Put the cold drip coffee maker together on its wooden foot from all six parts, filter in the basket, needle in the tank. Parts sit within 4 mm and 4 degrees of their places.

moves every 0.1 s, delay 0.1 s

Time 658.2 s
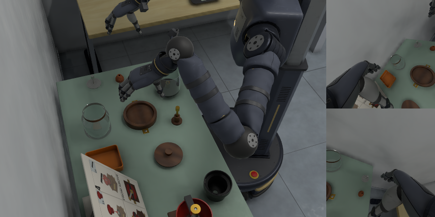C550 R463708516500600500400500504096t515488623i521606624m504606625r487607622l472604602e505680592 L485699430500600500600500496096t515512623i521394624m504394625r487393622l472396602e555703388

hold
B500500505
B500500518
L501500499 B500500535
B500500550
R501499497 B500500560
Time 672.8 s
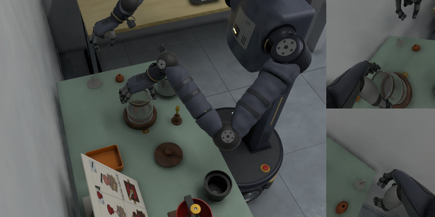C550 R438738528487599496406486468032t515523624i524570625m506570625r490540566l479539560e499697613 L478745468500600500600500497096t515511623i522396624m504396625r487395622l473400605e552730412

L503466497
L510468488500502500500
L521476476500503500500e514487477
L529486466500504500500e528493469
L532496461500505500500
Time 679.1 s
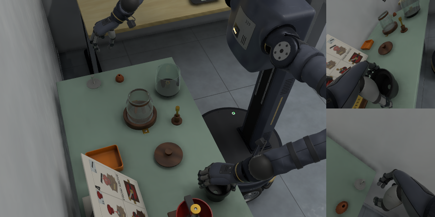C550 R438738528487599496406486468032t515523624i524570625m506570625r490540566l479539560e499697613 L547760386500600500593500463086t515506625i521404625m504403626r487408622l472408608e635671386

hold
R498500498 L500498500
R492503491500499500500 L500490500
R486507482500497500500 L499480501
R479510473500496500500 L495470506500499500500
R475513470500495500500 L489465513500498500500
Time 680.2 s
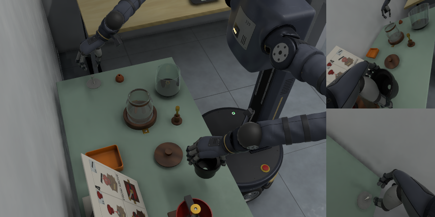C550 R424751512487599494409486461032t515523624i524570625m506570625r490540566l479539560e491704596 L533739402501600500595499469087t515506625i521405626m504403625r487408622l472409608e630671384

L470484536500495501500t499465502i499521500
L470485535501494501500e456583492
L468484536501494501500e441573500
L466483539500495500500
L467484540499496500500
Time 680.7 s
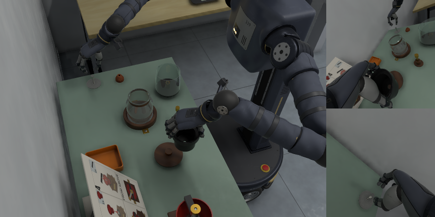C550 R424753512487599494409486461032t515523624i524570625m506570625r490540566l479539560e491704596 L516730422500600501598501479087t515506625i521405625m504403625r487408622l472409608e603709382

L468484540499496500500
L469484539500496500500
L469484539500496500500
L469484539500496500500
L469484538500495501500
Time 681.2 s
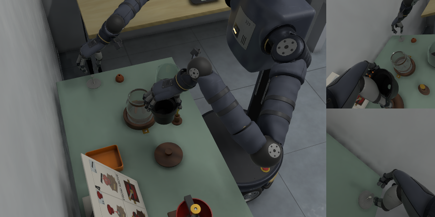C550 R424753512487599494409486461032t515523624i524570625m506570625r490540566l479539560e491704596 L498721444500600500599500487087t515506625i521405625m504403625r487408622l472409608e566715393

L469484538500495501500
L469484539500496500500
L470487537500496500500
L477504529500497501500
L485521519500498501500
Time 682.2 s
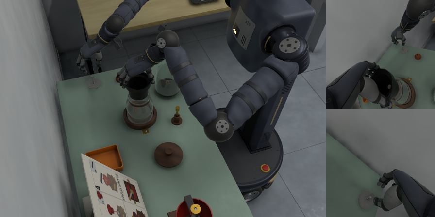C550 R424753512487599494409486461032t515523624i524570625m506570625r490540566l479539560e491704596 L478725468500600500600500497087t515506625i521405625m504403625r487408622l472409608e544716411

hold
hold
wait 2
L500504500
L500508500
L501508500
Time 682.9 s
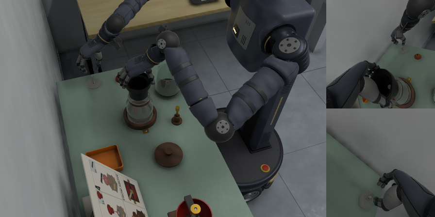C550 R424753512487599494409486461032t515523624i524570625m506570625r490540566l479539560e491704596 L477726468500600500600500497087t515506625i521405625m504403625r487408622l472409608e545717410

L501506500
L500507500
L500509500
L500514499
L500519499
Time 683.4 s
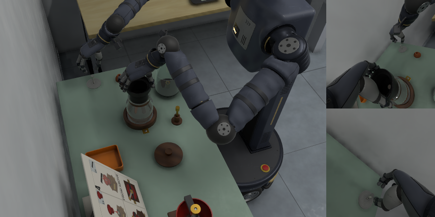C550 R424753512487599494409486461032t515523624i524570625m506570625r490540566l479539560e491704596 L478730468500600500600500497087t515506625i521405625m504403625r487408622l472409608e546719410

L500521500
L500519500
L500514500t500466502i498522500m501513500
L501509500
L501505501
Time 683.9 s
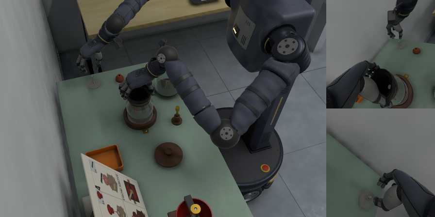C550 R424753512487599494409486461032t515523624i524570625m506570625r490540566l479539560e491704596 L477741468500600500600500497087t515506625i521405625m504403625r487408622l472409608e550725410

Le499497499
hold
hold
hold
R501511500
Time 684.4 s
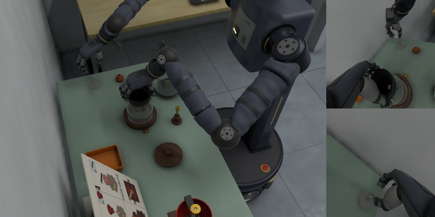C550 R424753512487599494409486461032t515523624i524570625m506570625r490540566l479539560e491704596 L478742468500600500600500497087t515506625i521405625m504403625r487408622l472409608e550724410

R501522499
R501524499
R500520500
R500512500
hold
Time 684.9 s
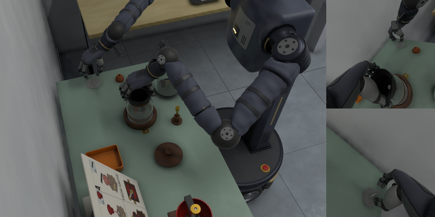C550 R425763512487599494409486461032t515523624i524570625m506570625r490540566l479539560e492709595 L478742468500600500600500497087t515506625i521405625m504403625r487408622l472409608e550724410

hold
Rt500505500i500496500m500496500
Rt500506500i500495500m500495500
Ri500495500m500495500
Rt500505500i500495500m500495500
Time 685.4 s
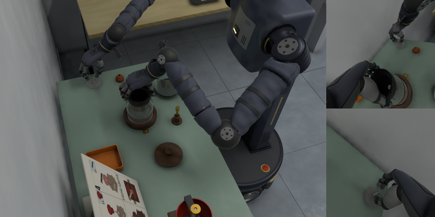C550 R425763512487599494409486461024t515528624i524566625m506566625r490540566l479539560e492709595 L478742468500600500600500497087t515506625i521405625m504403625r487408622l472409608e550724410

Rt500504500i500495500m500495500
Rt500504500i500495500m500495500
Rt500504500i500495500m500495500
Rt500505500i500495500m500495500 Lt500467502
Rt500505500i500495500m500495500
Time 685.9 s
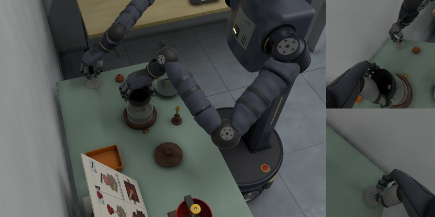C550 R425763512487599494409486461011t515533625i524559626m506559626r490540566l479539560e492709595 L478742468500600500600500497087t515506625i521405625m504403626r487408622l472409608e550724410

Rt499500500i500494500m500499500
Rt500503499i500498499m500498499
Rt500508497i499498498m500496497r500500499l500500499
Rt501513496i499498498m500495497r500500497l500500497
Rt501510497m500496498l501500497
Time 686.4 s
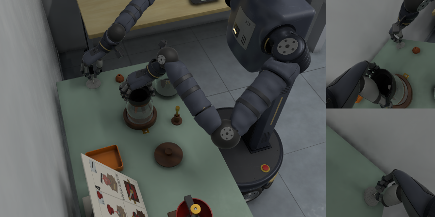C550 R425763512487599494409486461007t515535624i524556625m506557625r490540565l479539559e492709595 L478742468500600500600500497087t515506625i521405625m504403626r487408622l472409608e550724410

R500500500r500500497
Ri499496499r500500497l501501497
Rm500495498
Rr500500497l500500498
Rr500501497l500500498
Rt501509497l500500498 Lt499476503i499517501m501510500r501503500
Rm499494498r500501497l500501498 Lt500492502i500506501m500503500r500501500
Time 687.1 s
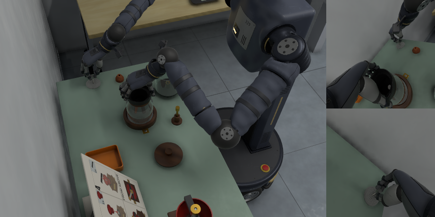C550 R425763512487599494409486461006t515536624i524556625m507558625r490541559l479540554e492709595 L478742468500600500600500497087t515506625i521405625m504403626r487408622l472409608e550724410

Rt501510497l500501498 Lt500501500i500499500m500499500r500499500l500499500
Ri499495498r500501498 Lt500501499i500498500m500498500r500498500l500498499
Rl500501499 Lt500502499i500497500m500497500r500496500l500497499
Rr499501499 Lt500503498i500496500m500496500r500496500l500495498
Lt500508496i500490498m500491499r500487500l500492497
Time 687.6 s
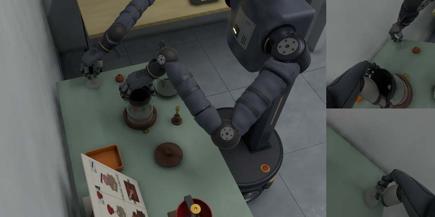C550 R425764512487599494409486461006t516536624i524556625m506557625r490542556l478541551e492709595 L478742468500600500600500497094t515510623i522401625m504400626r487404622l473408608e550724410

Lt500506497r500488499l500488493
Lt500503499r500491499
Lt500498501l499492496
R500498500 L500498500l499494497
R500489500 L500489500t500499501l499497498
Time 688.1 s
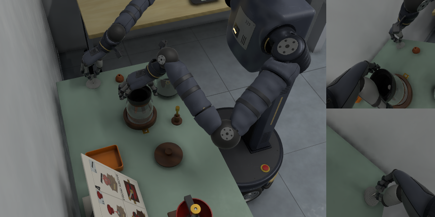C550 R425763512487599494409486461006t516536624i524556625m506557625r490542556l478542551e492709595 L478742468500600500600500497096t515514621i522392623m504392625r487391621l473396602e550724410

R501478500 L500478499
R503467499500499500500 L502470498
R506459496 L504466496500502500500t501504497i499496497m500495497r500495497l499494496
R511453491500498500500 L511469485500506500500t501509495i499490494m500490494r500492495l499488491
R515451486500496500500 L520475473500511500500t500509494r500491494
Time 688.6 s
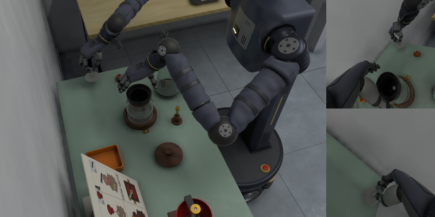C550 R426747510487599494410485460006t516536624i524556625m506557625r490542556l478542551e491701596 L479727467500600500600500494096t515516621i521390622m504390623r487389619l472394601e548717407

R519451483501495500500t500511496m500494497r500501500 L526486464500514500500i500494496
R522453480501495500500 L529496461500516499500
R525457478500494499500 L529504461500516499500
R529462476500493499500 L528508462500516500500t500501500
R533468473500492500500 L527513463500515500500
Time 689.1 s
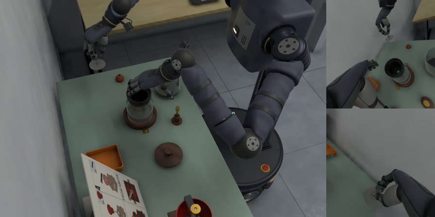C550 R438722500488599493414486451006t515536624i524556625m506557625r490543556l478542551e488690592 L494724446500600500594500467096t515524616i521383617m504382619r487381614l472387596e571716391

R536475469500491500500 L526518464500515499500
R539484467500491499500 L524523467500514499500
R540490466500491500500 L521525471500512500500
R540496465500490500500 L516521478500509500500
R540499465500490500500 L511516485500506500500
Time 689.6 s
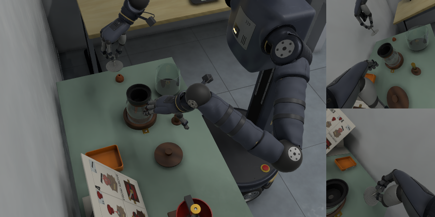C550 R458712484489599491423486438006t515536624i524556625m506557625r490543556l478542551e486686583 L506734430500600500583500445096t515524616i521382617m504382619r487381614l472387596e592715384

R540504466500490499500 L505509493
R537510469500491499500 L501503498
R524524480500494500500 L500500500
R510536492
R502536499
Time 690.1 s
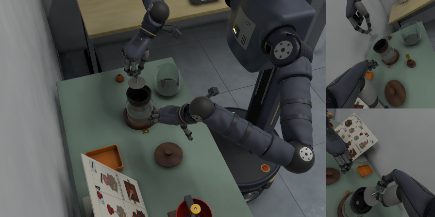C550 R477717467490599490434486426006t515536624i524556625m506557625r490543556l478542551e484687569 L509738426500600500580500440096t515524616i521382617m504382619r487381614l472386595e598714383

R500526501
R500513500
hold
R500500500
hold
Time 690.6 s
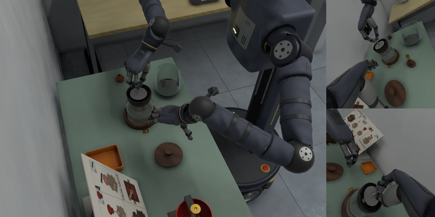C550 R478729467491599490434486426006t515536624i524556625m506557625r490543556l478542551e485694570 L509738426500600500580500441096t515524616i521382617m504382619r487381614l472386595e597714383

hold
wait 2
R501503501
R502506501501500500500
R502507501
R501508500
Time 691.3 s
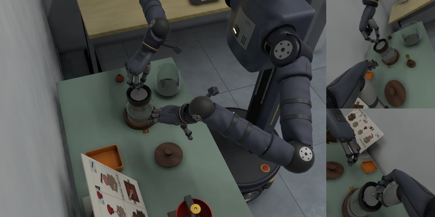C550 R478731467491599491434487426006t515536624i524556625m506557625r490543556l478542551e485695570 L509738426500600500580500441096t515524616i521382617m504382619r487381614l472386595e597714383

R500512500
R500516500
R500520500
R500523500
R500519500
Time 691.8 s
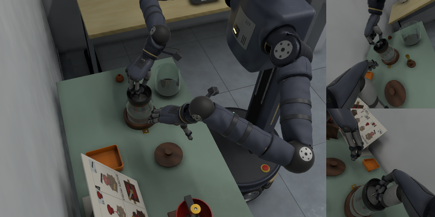C550 R478741467491599491434487426006t515536624i524556625m506557625r490543556l478542551e486700570 L509738426500600500580500441096t515524616i521382617m504382619r487381614l472386595e597714383

R500512500
R500506500
hold
hold
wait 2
Rt500506499i499498500m500497499
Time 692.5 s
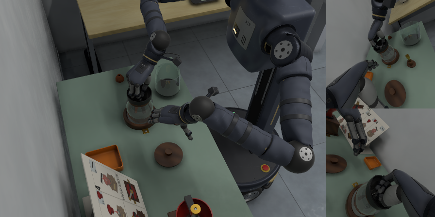C550 R478744467491599491434487426006t515536624i524556625m506557625r490543556l478542551e486702570 L509738426500600500580500441096t515524616i521382617m504382619r487381614l472386595e597714383

Rt500499500i500499500m500499500
Rt500499500i500501500m500502500
Rt500498500i500503500m500503500
Ri500503500
hold
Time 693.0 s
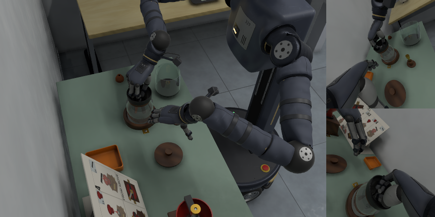C550 R478744467491599491434487426011t515533624i524559625m506559625r490543556l478542551e486702570 L509738426500600500580500441096t515524616i521382617m504382619r487381614l472386595e597714383

hold
Rt500501500
R500493501
R500481501
R500472501i500501500m500501500r500499501l500499501 L500496506
R500467501t500499500r500500503l500500503e498485498 L500490517
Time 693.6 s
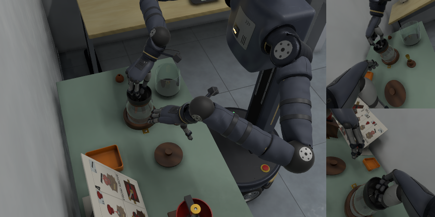C550 R478737467491599490434487426011t515534624i524559625m506560626r490543556l478541551e485698570 L509738427500600500580500441096t515524616i521382617m504382619r487381614l472386595e597714384

R499465509500501499500t500492500i500508500m500508500r500499504l500499503 L499484530
R498467524501502498500t500484500i500516500m500516500r500497504l501498506 L498480540
R496475538501504498500t500477500i500523500m500522500r500498506 L498479546
R495488547501505498500t500474500i500526500m500525500l500500503 L499481549
R494498552502505498500t500473500i500527500m500526500l500500502 L499485550
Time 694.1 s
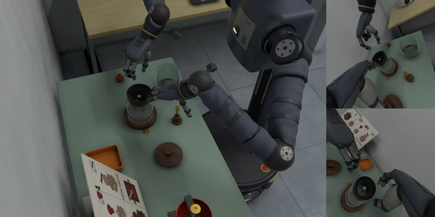C550 R477723479492599492431489429049t515515625i524579626m506579626r490540563l478539558e485691578 L508728446500600500580500441096t515524616i521382617m504382619r487381614l472386595e585716386

R494500553502505498500t500478498i499519499m500523499r500500502 L498489550
R495501552502506497500t500486498i499510499 L498492551
R495501552502506497500i500506498l501500501 L499495552
R495501553503505498500i500504499m500502500 L499497552
R495501553503505498500 L498499551
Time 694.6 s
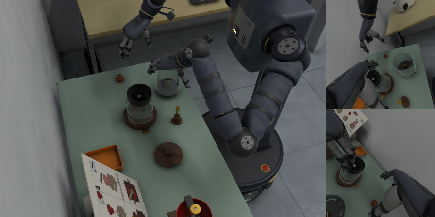C550 R474723512496600496423494437096t515488623i524605624m507606625r490540566l479539560e496690610 L507724477500600500580500441096t515524616i521382617m504382619r487381614l472386595e555718401

R495500552502505497500 L498500551
R495500550502505497500 L499500551
R496500544502505498500 L499507545
R496500533501504499500 L499522533
R497500520501502499500 L500530519
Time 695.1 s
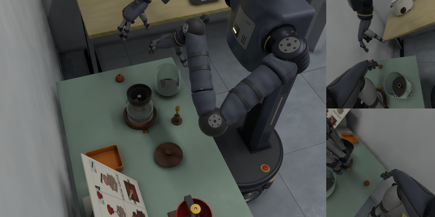C550 R471723536499600499417499444096t515488623i524606624m507607625r490540566l479539560e509689627 L506726501500600499580500441096t515524616i521382617m504382619r487381614l472386595e540718417

R499500507 L500528506
R500500500 L500520500
hold
hold
hold
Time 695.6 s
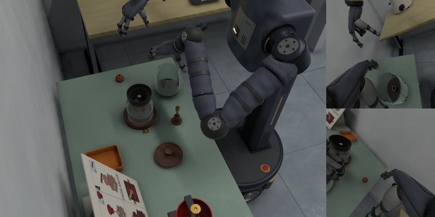C550 R471723539500600500417500445096t515488623i524606624m507607625r490540566l479539560e513688630 L506737504500600500580500441096t515524616i521382617m504382619r487381614l472386595e543725420

hold
hold
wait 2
L500508500
L499517499
L499520499
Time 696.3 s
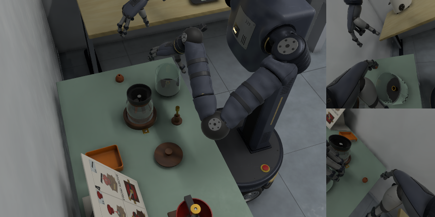C550 R471723540500600500417500445096t515488623i524606624m507607625r490540566l479539560e513688630 L506740504500600500580500441096t515524616i521382617m504382619r487381614l472386595e544727419

L500519500
L501518500
L500515500
L500508500
hold
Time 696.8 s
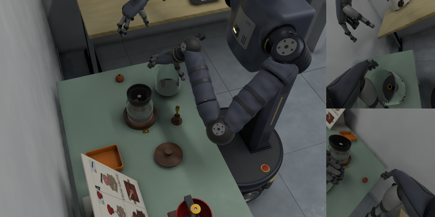C550 R471723539500600500417500445096t515488623i524606624m507607625r490540566l479539560e513688630 L506749504500600500580500441096t515524616i521382617m504382619r487381614l472386595e548731418

L500500500
Lt500498502i500504503m500505503r500504503l500504503
Lt500489507i500511507m500512507r500512507l500511508
Lt500488507i500512507m500512506r500512507l500511508
Li500514506m500512504r500512504l500513507
Lt500488503i500513503m500512501r500511501l500509505
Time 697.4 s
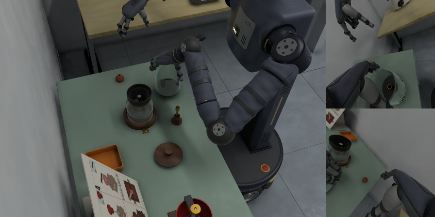C550 R471723539500600500417500445096t515488623i524606624m507607625r490540566l479539560e513688630 L506749504500600500580500441096t515515622i521394624m504395625r487394621l472399604e548731418

Lt500498501i500499500m500512500r500513500l500505502
Lt500492503i500499500m501500500r500502500l500497499
Lt500480505i500505502m501501501
Lt500467506i500514504m501504501r500495500
Lt501467506i499516504m500508501r500500501
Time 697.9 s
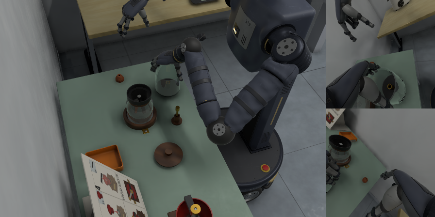C550 R471723539500600500417500445096t515488623i524606624m507607625r490540566l479539560e513688630 L506748504500600500580500441096t514513623i521393624m504396625r487399621l472400605e548731418

Lt501471505r500504501
Lm500510501
Lt501471504i499517504m500511501r501503500
Li499517504
hold
L500499500
L500492500
L500483500
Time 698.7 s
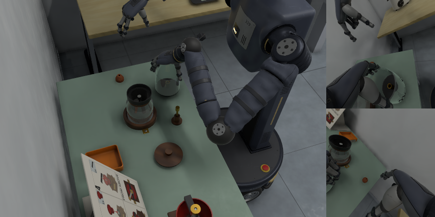C550 R471723539500600500417500445096t515488623i524606624m507607625r490540566l479539560e513688630 L506749504500600500580500440096t515511623i521394624m503396626r487400622l472400605e548731418

L500474499
L499468498
L496463496
L494459494
L491455491
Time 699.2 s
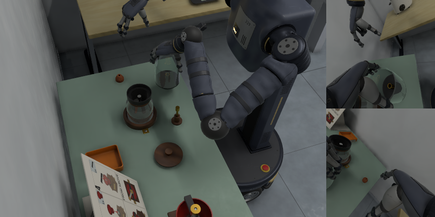C550 R471723539500600500417500445096t515488623i524606624m507607625r490540566l479539560e513688630 L504732502500600500580500441096t515511623i521394624m503396626r488400622l472400605e540721419

L489453488
L488453486
L487454485
L483458481
L479464476t499472504i499517504m501511501r500503501
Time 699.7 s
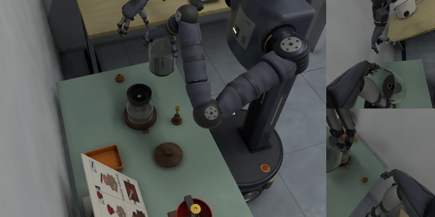C550 R471723539500600500417500445096t515488623i524606624m507607625r490540566l479539560e513688630 L498706495500600500580500440096t515511623i521394624m503396626r488400622l472400605e534705418

L474474469
L470483465
L468491464
L468498464
L471505467
